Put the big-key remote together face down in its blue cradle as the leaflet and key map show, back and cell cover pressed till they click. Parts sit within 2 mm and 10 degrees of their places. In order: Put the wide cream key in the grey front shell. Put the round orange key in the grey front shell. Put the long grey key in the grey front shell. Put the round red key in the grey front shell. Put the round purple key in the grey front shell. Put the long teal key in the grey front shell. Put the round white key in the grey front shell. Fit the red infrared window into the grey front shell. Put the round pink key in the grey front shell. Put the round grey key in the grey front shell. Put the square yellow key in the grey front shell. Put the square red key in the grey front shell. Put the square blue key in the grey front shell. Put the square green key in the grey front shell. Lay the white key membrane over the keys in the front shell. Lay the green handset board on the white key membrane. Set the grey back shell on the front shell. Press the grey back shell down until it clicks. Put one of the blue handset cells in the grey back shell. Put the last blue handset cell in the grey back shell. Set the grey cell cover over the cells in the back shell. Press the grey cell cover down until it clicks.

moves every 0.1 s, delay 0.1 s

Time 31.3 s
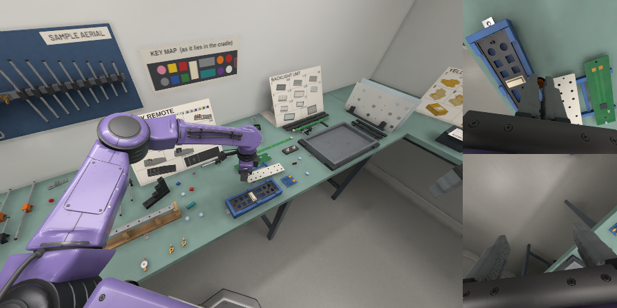C546 R638590300500600500403500525094e633554219 L520644355499600499511501599010e449562321 E514546

L547517498501512499500e546525494
L535513498501508499500
L520508500
L509504501501502500500
hold
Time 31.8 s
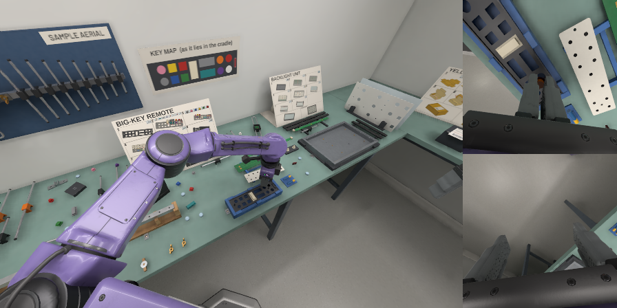C546 R638590300500600500403500525094e633554219 L539651354500600499529501596010e467571319 E514546

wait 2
L500500500
hold
L500503500
L500507500500500499500
L500511500
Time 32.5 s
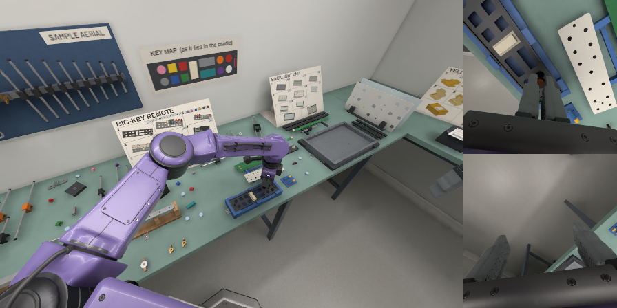C546 R638590300500600500403500525094e633554219 L540652354499600500529500596010e468571319 E514546

L500512501
L500511501
L500508500
L500507500
L500506500
